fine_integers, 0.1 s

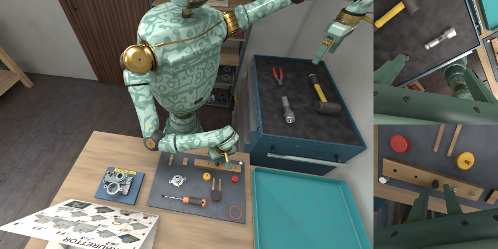R 433 -102 88, 0 1 -100, -28 -96 -1, 29. L 458 361 476, 0 0 -100, 0 -100 0, 110. Base. Camera 637 -446 867, -48 36 -80, 60 80 0
43302,-10248,8769,-31049,4391,39,2908,45793,36121,47613,31402,19,38,11000,0,0,0

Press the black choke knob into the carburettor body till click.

43289,-10265,8782,-31040,4391,14,2908,45789,36101,47611,31403,19,35,11000,1,3,0
